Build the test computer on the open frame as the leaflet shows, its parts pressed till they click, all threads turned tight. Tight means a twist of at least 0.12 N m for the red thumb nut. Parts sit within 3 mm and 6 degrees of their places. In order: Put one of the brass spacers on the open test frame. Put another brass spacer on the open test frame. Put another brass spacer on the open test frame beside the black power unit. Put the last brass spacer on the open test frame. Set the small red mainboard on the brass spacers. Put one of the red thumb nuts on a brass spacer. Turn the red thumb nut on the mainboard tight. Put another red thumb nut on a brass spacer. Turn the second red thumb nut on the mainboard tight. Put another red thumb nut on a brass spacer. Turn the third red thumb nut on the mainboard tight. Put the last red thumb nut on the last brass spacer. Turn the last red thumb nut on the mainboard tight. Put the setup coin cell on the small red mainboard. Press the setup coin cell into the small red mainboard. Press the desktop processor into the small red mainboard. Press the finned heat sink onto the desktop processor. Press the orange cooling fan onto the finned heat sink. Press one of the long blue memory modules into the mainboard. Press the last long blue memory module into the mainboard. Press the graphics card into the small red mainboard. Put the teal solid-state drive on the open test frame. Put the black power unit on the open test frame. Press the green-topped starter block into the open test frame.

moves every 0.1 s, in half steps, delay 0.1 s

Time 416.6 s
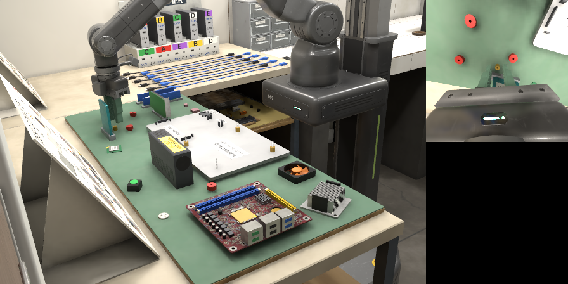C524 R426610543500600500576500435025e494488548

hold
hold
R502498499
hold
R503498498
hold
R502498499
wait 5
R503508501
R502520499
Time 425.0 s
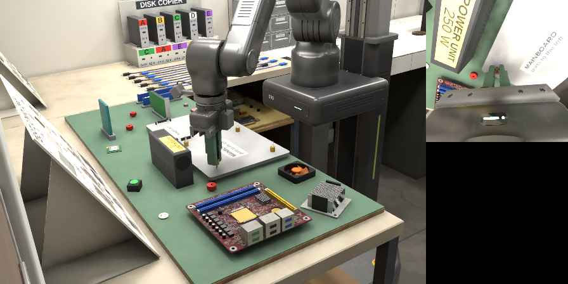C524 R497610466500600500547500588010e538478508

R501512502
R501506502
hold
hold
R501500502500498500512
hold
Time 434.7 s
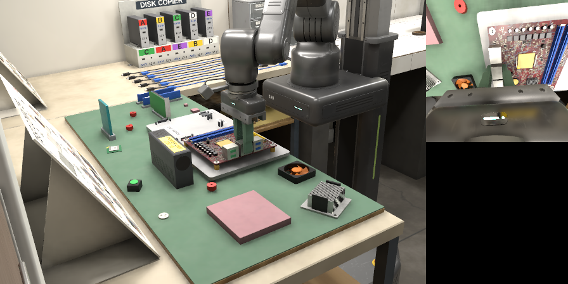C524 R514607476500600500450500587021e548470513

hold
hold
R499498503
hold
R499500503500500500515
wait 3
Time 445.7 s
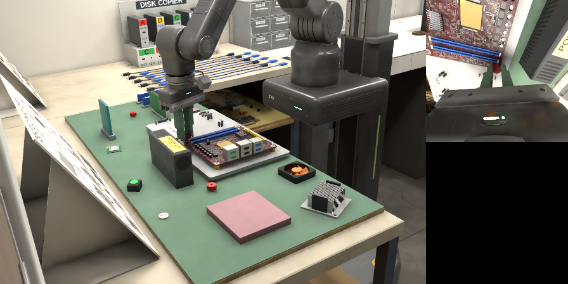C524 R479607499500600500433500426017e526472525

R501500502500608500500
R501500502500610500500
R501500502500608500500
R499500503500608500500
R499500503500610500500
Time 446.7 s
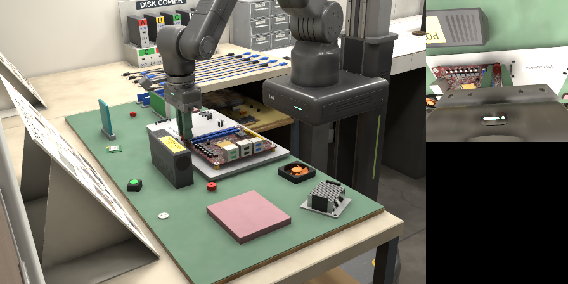C524 R479607499500600500458500591017e526472525

R499500503500610500500
R499500503500610500500
R499500503500610500500
R499500503500608500500
R499500503500608500500
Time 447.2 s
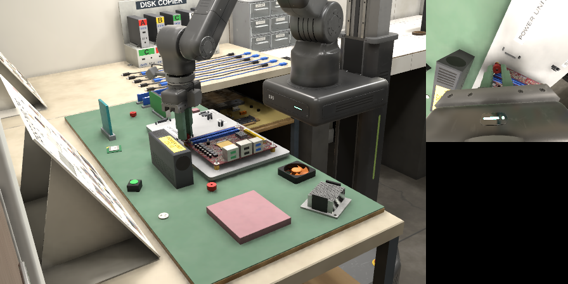C524 R479607499500600500564500577017e526472525

R499500503500610500500
R499500503500610500500
R499500503500610500500
R499500503500610500500
R499500503500602500510
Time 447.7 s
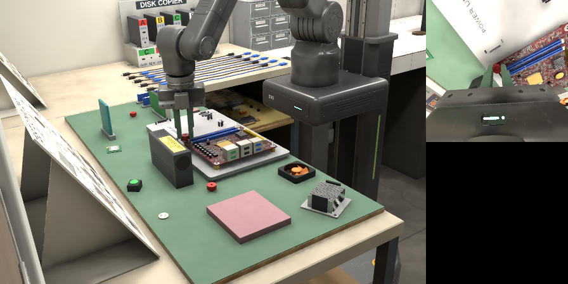C524 R479607499500600500599500485017e526472525

R499500503500564500500
hold
hold
hold
hold
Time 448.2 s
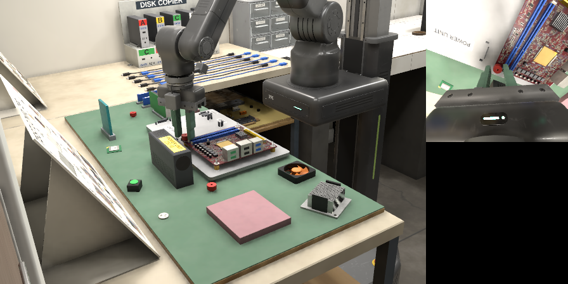C524 R479608499500600500586500449027e526473525

R503498501500484500500
R503496501500464500500
R501496502500434500500
R501498502500408500500
R501500502500396500500
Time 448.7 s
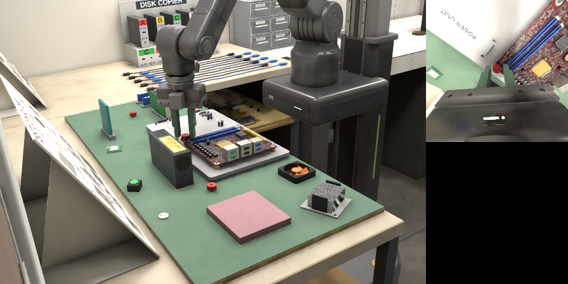C524 R479607499500600500599500483027e526472525

R501500502500392500500
R501498502500392500500
R501498502499392498500
R501498502499392498500
R501500502500392500500
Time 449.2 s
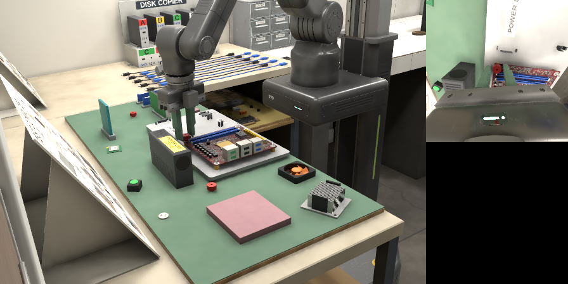C524 R479607499500600500566500575027e526472525

R501500502500392500500
R503498501500392500500
R501498502500392500500
R501498502500392500500
R501500502500392500500
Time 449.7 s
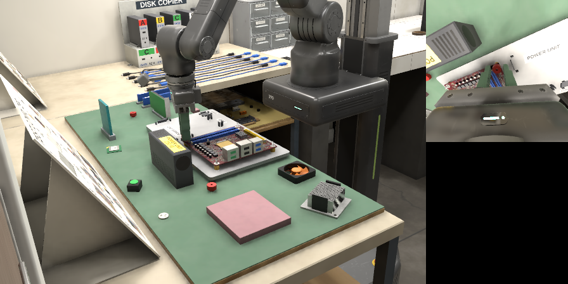C524 R479607499500600500471500596027e526472525

R501498502500392500500
R501498502500392500500
R501498502500392500500
R501500502500392500500
R501500502500392500500
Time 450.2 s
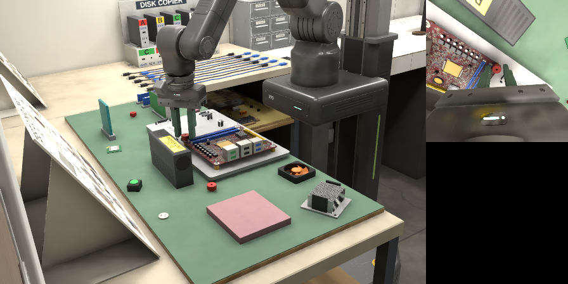C524 R479607499500600500403500526027e526472525

R501498502500392500500
R501498502500392500500
R501498502500392500500
R500498500500392500500
R500498500500394500500
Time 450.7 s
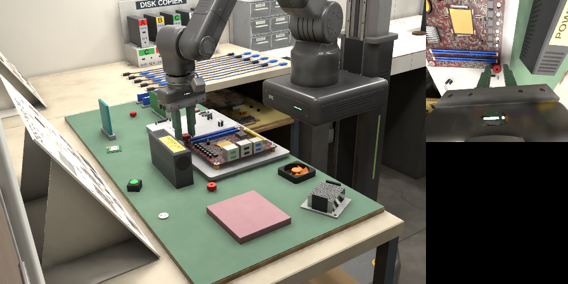C524 R479607499500600500427500431027e526472525

R503500501500394500500
R503500501500392500500
R501498502500392500500
R501498502500392500500
R501498502500400500500
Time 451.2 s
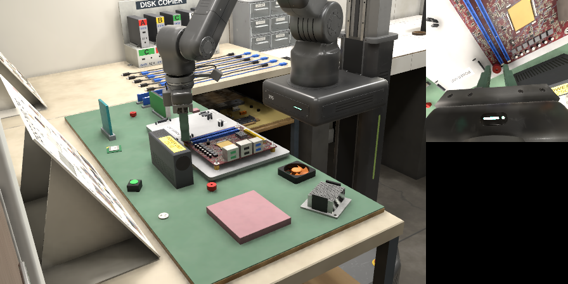C524 R479607499500600500519500402027e526472524

R501498502500436500500
hold
hold
R501500502499500498473
hold
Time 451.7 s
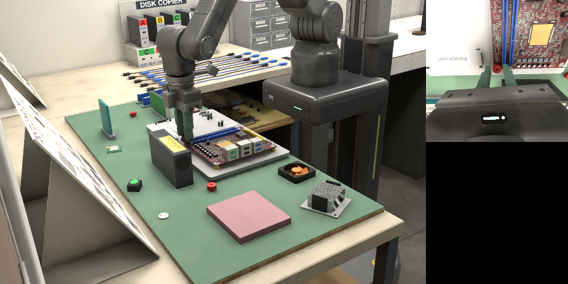C524 R479607499500600500555500416027e526472525

hold
hold
hold
hold
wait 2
R501498502499546503500
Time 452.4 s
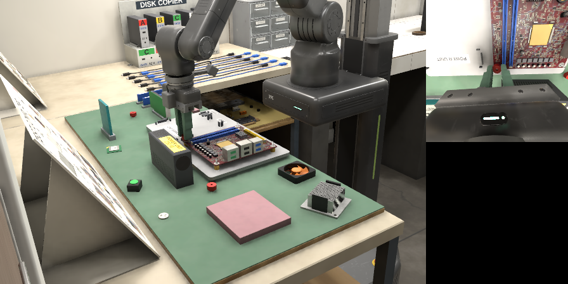C524 R479607499501600500555500416019e526473525

R501498502499592503500
R501498502500610500500
R501498502500610500500
R501498502500610500500
R501498502500612500500
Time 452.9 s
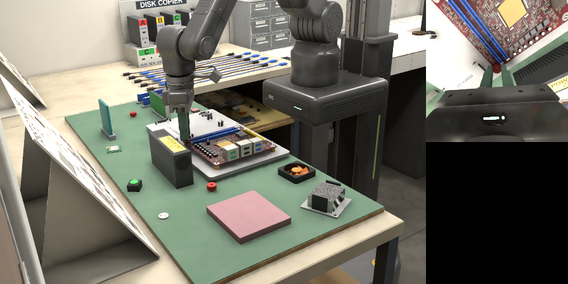C524 R479607499500600500483500401019e526472525

R501498502500612500500
R501498502500610500500
R501498502500610500500
R501498502500610500500
R501498502500610500500
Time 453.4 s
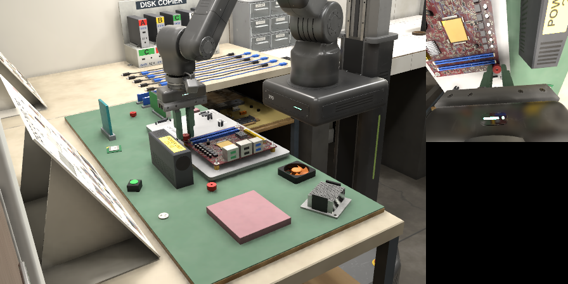C524 R479607499500600500406500465019e526472525

R501498502500612500500
R501498502500612500500
R501498502500610500500
R500498500500610500500
R500498500500610500500
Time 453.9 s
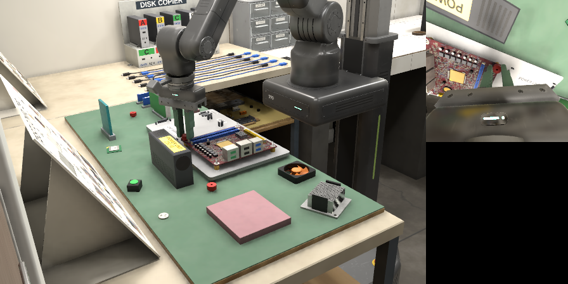C524 R479607499500600500423500563019e526472525

R501498502500610500500
R501498502498612501500
R499498503500612500500
R499498503500610500500
R499498503501610502500
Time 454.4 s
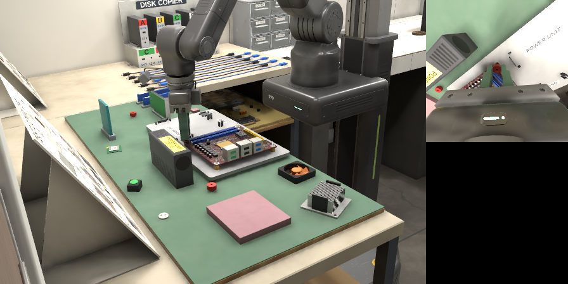C524 R479607499500600500516500599019e526472525

R501498502501610502500
R501498502500610500500
R501498502500612500500
R499498503500612500500
R499498503500610500500
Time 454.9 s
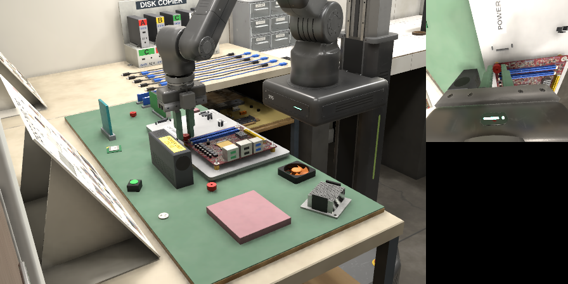C524 R479607499500600500593500536019e526472525

R501498502500610500500
R501496502500604500510
R501496502500564500508
R501496502500522500500
hold
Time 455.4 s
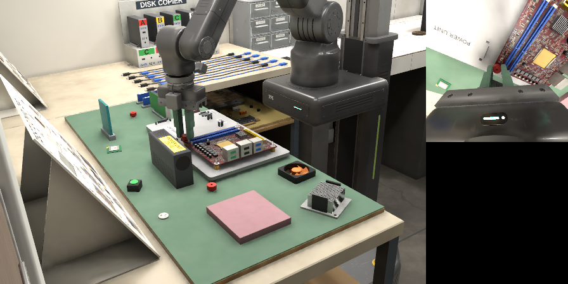C524 R479607499500600500587500450019e526472525

hold
R501500502
hold
hold
hold
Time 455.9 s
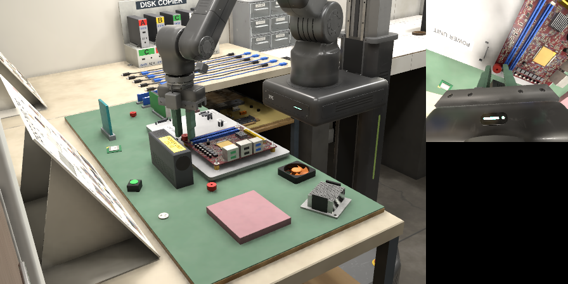C524 R479607499500600500586500449027e526472525

R501498502500454500500
R501498502500408500500
R501498502500392500500
R501498502500390500500
R501500502500388500500
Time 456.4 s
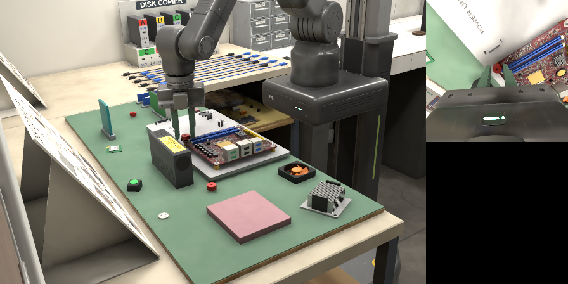C524 R479607499500600500599500511027e526472525

R501500502500390500500
R501498502500390500500
R501498502500390500500
R501498502500390500500
R501500502500388500500
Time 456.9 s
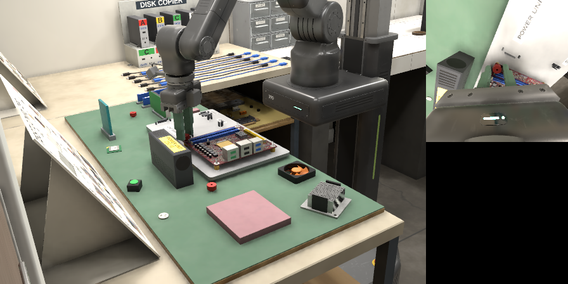C524 R479607499500600500541500591027e526472525

R501498502500388500500
R501498502500390500500
R501498502500390500500
R501500502500390500500
R501500502500390500500
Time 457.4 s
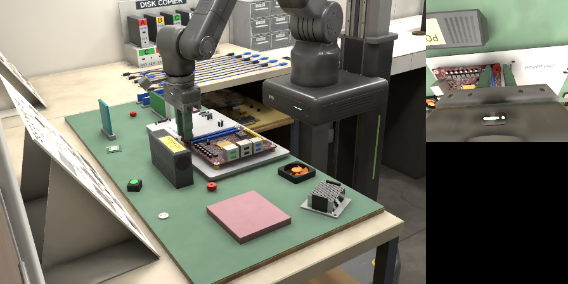C524 R479607499500600500442500581027e526472525

R503498501500390500500
R503498501500390500500
R501498502500388500500
R501498502500388500500
R501498502500390500500
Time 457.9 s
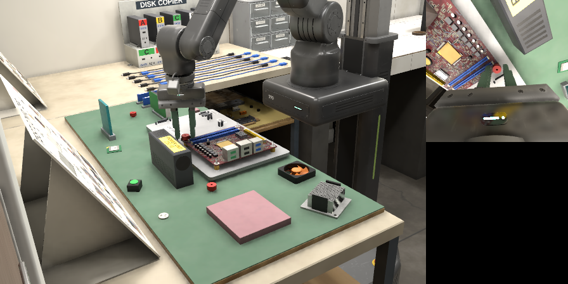C524 R479607499500600500400500490027e526472525

R501498502500390500500
R501500502500390500500
R501500502500390500500
R501498502500390500500
R501498502500390500500
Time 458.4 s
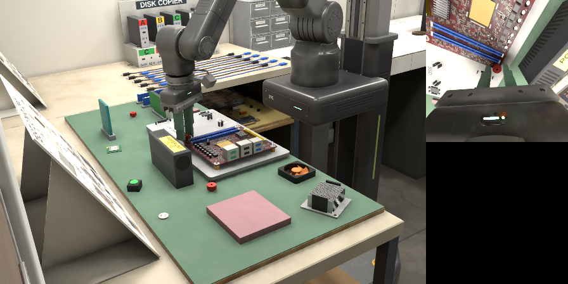C524 R479607499500600500457500410027e526472525

R501498502498388501500
R501500502498388501500
R501498502500398500500
R501498502500436500500
hold
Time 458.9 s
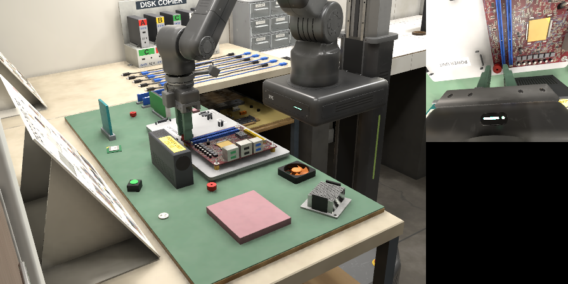C524 R479607499500600500551500414027e526472525

R501500502500496500500
R501498502500500500474
hold
hold
hold
R501500502
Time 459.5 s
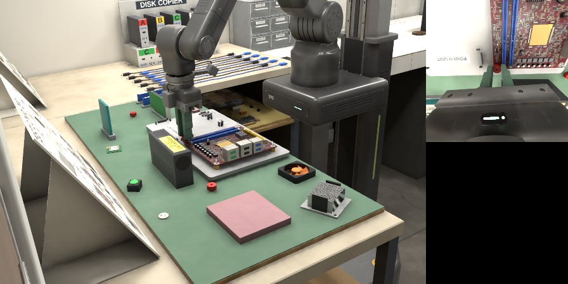C524 R479607499500600500555500416018e526472525

hold
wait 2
R501500502500546500500
R501500502500592500500
R501500502500610500500
R501500502500610500500
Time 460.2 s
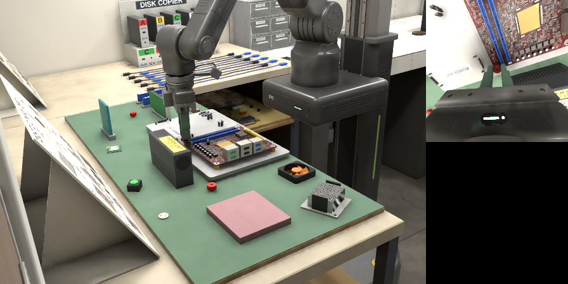C524 R479607499500600500514500401017e526472525

R501500502500610500500
R501500502500610500500
R501500502500612500500
R501500502500612500500
R501500502500610500500
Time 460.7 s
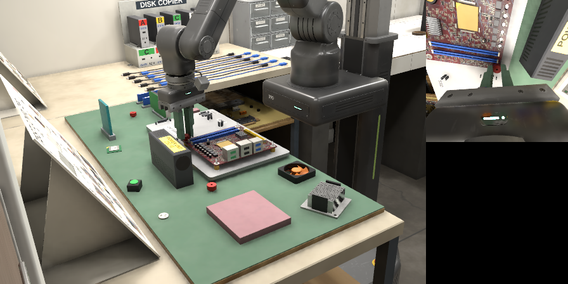C524 R479607499500600500421500438017e526472525

R501500502500610500500
R501500502500610500500
R501500502500610500500
R501500502500610500500
R501500502500612500500
